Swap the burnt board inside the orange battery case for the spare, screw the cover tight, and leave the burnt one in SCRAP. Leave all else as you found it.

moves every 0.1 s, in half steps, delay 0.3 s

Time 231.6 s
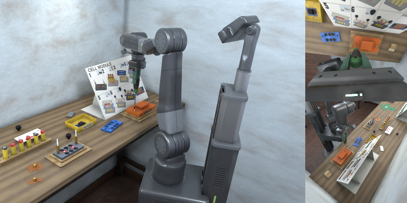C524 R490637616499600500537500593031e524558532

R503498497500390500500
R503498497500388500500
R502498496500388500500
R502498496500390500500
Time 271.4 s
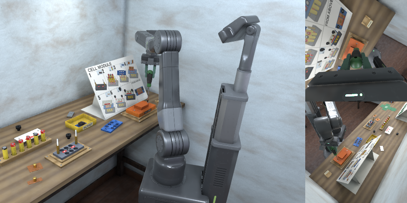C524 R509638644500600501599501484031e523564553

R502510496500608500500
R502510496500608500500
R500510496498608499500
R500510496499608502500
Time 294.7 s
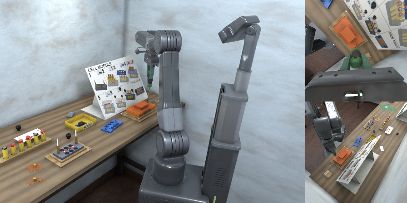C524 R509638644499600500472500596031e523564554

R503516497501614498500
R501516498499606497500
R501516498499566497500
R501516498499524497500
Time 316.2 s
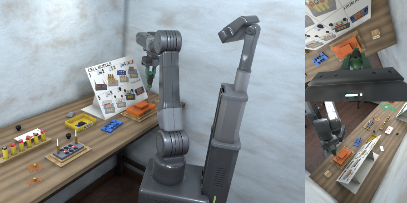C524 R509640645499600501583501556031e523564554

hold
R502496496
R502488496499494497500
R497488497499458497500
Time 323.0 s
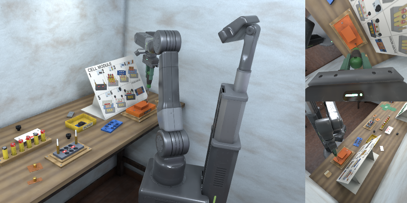C524 R508640644500600500451500587031e522564554

R502504501500536500500
R503506499501538498500
R503506499501538498500
R503506499501536498500
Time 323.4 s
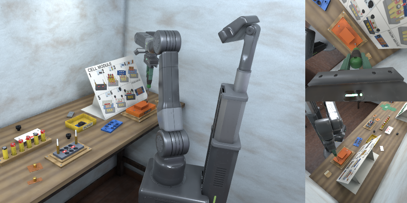C524 R508640644499600500470500596031e522564554

R503506499501536498500
R503506499501536498500
R503506499501536498500
R503506499501538498500
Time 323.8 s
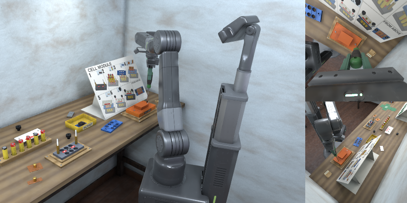C524 R508640644499600500497500600031e522564554

R504506500500538496500
R504506500500536496500
R504506500502536496500
R503506499502538496500
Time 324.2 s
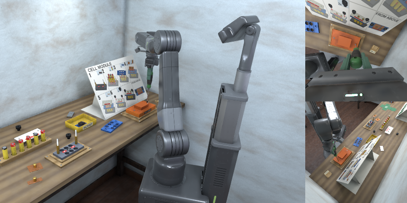C524 R508640644498600500524500597031e523564554

R504506500500538496500
R504506500499536497500
R503506497501536498500
R503506497502538496500
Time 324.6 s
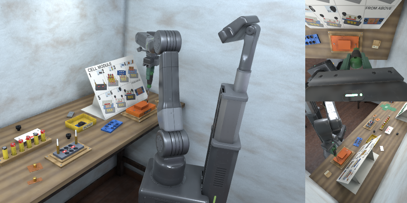C524 R509640645499600500550501587031e523564554

R503506497500538496500
R503506497499536497500
R503506497499534497500
R503506497500522496500
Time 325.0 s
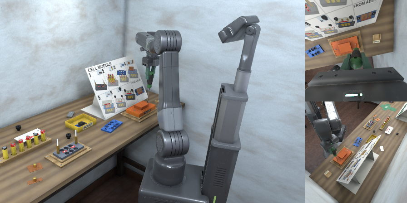C524 R509640645498600501571501570031e523564554

hold
hold
R503506497499498497500
R503506497499494497500
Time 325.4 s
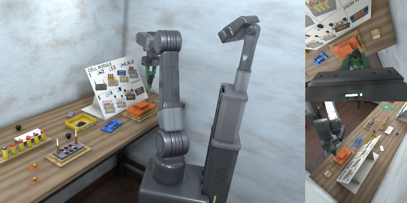C524 R509640645498600501583501555031e523564554

hold
hold
R502496496
R502488496500494496500
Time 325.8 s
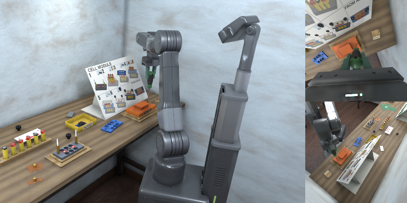C524 R509640645498600501582501558031e523564554

R497488497499458497500
R496492498500420500500
R496498498500404500500
R496498498500400500500
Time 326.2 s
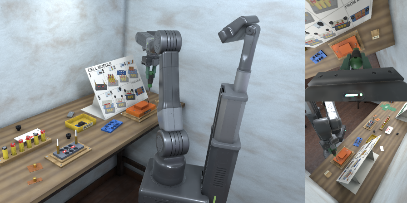C524 R509638644500600500578500563031e523564554

R495498496500400500500
R495498496500400500500
R498498495500400500500
R500500496500408500500
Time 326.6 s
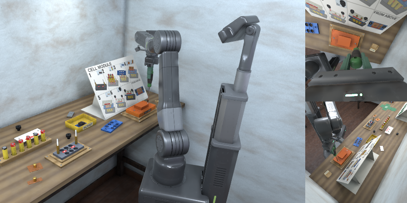C524 R508638645500600500515500599031e522564554

R500508496500444500500
R499516497
R500510500500504500500
R501504498500514500500
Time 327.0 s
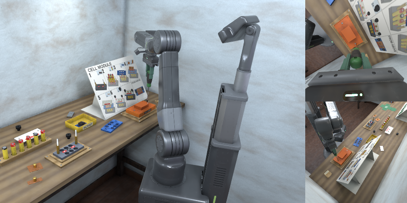C524 R508638644500600500448500586031e522564554

hold
R501504498500504500500
hold
hold
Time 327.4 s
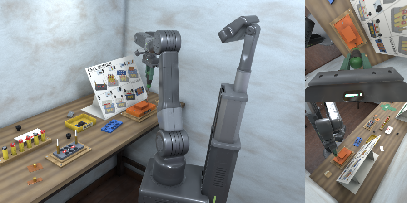C524 R508640644500600500450500587031e522564554

R501504498500516500500
R500504500500532500500
R500504500500536500500
R502504501501538498500
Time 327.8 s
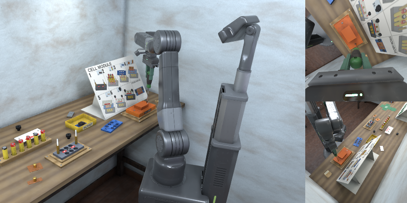C524 R508640644500600500452500588031e522564554

R503504499501538498500
R503504499501536498500
R503504499501536498500
R503504499501538498500
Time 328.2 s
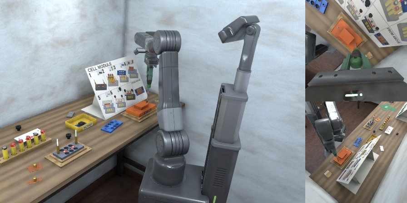C524 R508640644499600500477500597031e522565554

R504504500501538498500
R504504500501536498500
R503504499501536498500
R503504499502536496500
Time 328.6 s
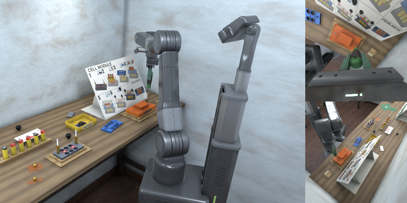C524 R508640644499600500501500600031e522565554

R503504499502538496500
R504504500502538496500
R504504500501536498500
R504504500501536498500
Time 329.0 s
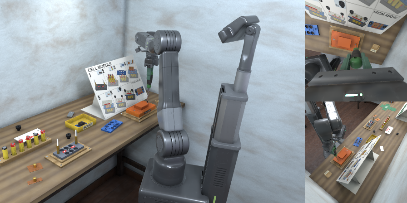C524 R508640644499600500531500595031e523564554

R503504497499538497500
R503504497499538497500
R503504497500536496500
R503504497500536496500
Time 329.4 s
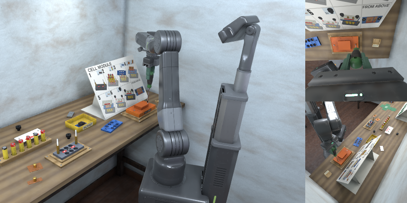C524 R509640645498600500555501583031e523564554

R503504497499536497500
R503504497501534498500
R502504496499522497500
hold
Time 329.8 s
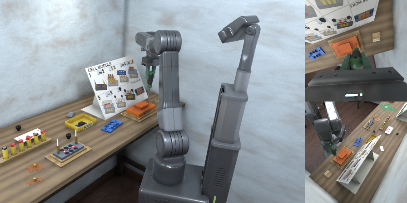C524 R509640645499600500576500565031e523564554

R501504498499502497500
hold
hold
R502504496499498497500
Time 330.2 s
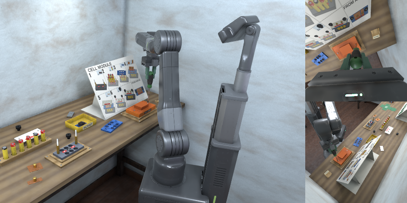C524 R509640645499600501583500555031e523564554

R502504496499494497500
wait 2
R501496498
R501488498499494497500
R499488497500458500500
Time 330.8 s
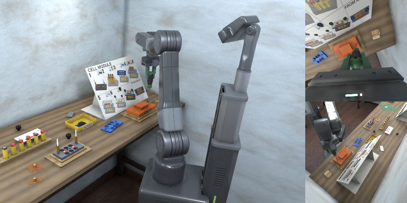C524 R509640645499600501582500558031e523564554

R497492497500420500500
R496496498500404500500
R496498498500400500500
R497500497500400500500
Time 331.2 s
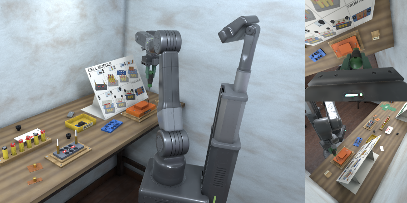C524 R509638645500600500573500569031e523564554

R497500497500400500500
R498498495500400500500
R498500495500408500500
R498508495500444500500
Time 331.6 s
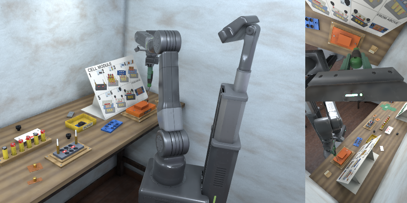C524 R508638644500600500506500600031e522564554

R499514497
R501510498500504500500
R501504498500514500500
hold
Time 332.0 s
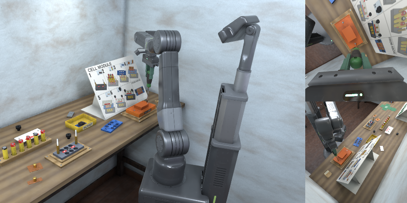C524 R508639644500600500446500584031e522564554

R500504500500504500500
hold
hold
R501504498500516500500
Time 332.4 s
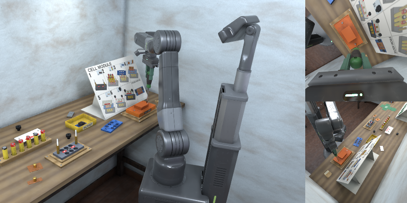C524 R508640644500600500450500587031e522564554

R501504498500532500500
R503504499500538500500
R502504501501538498500
R502504501501536498500
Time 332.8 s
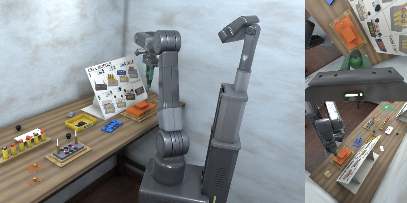C524 R508640644500600500455500589031e522564554

R502504501501536498500
R503504499501538498500
R503504499503538499500
R503504499503536499500
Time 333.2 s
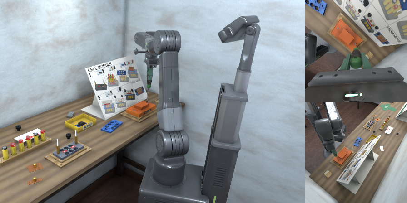C524 R508640644499600500480500598031e522565554

R504504500501536498500
R504504502501536498500
R504504500502538496500
R503504499502538496500
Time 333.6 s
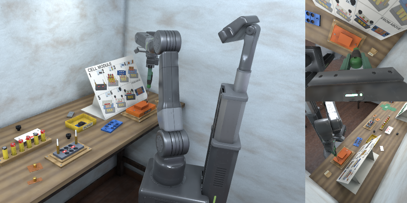C524 R508640644499600500508500600031e522565554

R503504499502536496500
R503504499501536498500
R503504497501538498500
R503504497501538498500
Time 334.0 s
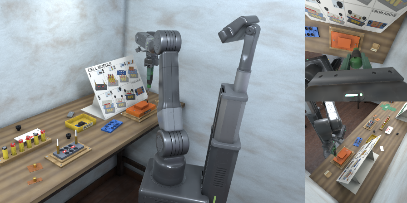C524 R508640645499600500534500594031e523565554

R503504497499536497500
R503504499499536497500
R503504497499536497500
R503504497499536497500
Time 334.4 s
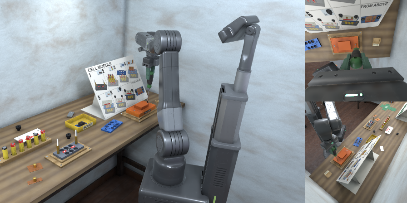C524 R509640645499600500556500583031e523564554

R503504497499534497500
R503504497499522497500
hold
hold
